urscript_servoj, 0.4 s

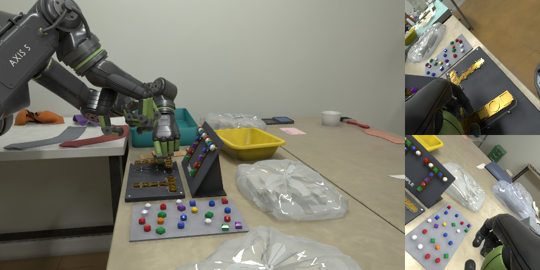R joints 34 57 -15 140 58 -99 42, 383 -246 952, 0 -1 -100, 99 17 0, 11, tips 17 29 106, 18 65 107, 6 43 74, -10 40 66, -21 39 59. L joints 41 31 -42 95 77 -83 -49, 443 96 791, 0 1 -100, 3 100 1, 7, tips 17 -31 107, 18 -61 108, 6 -44 65, -10 -42 57, -22 -41 52. Torso joints 361. Base. Camera 420 -847 1098, 15 96 -23, 99 -15 0
servoj([0.5859, 0.9952, -0.2694, 2.4361, 1.0177, -1.7364, 0.7276]) # right
rq_move(227) # right
set_thumb([0.017, 0.029, 0.106]) # right
set_index([0.018, 0.065, 0.107]) # right
set_middle([0.006, 0.043, 0.074]) # right
set_ring([-0.010, 0.040, 0.066]) # right
set_little([-0.021, 0.039, 0.059]) # right
servoj([0.7124, 0.5388, -0.7351, 1.6626, 1.3481, -1.4453, -0.8602]) # left
rq_move(237) # left
set_thumb([0.017, -0.031, 0.107]) # left
set_index([0.018, -0.061, 0.108]) # left
set_middle([0.006, -0.044, 0.065]) # left
set_ring([-0.010, -0.042, 0.057]) # left
set_little([-0.022, -0.041, 0.052]) # left
set_torso([0.361])
set_base([0.000, 0.000, 0.0000])

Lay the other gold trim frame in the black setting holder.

rq_move(226) # right
set_thumb([0.018, 0.028, 0.106]) # right
set_middle([0.006, 0.043, 0.075]) # right
servoj([0.6831, 0.5306, -0.7469, 1.6288, 1.3252, -1.4072, -0.8925]) # left
rq_move(255) # left
set_thumb([0.017, -0.034, 0.105]) # left
set_index([0.019, -0.056, 0.106]) # left
set_ring([-0.011, -0.043, 0.057]) # left
set_little([-0.021, -0.040, 0.053]) # left
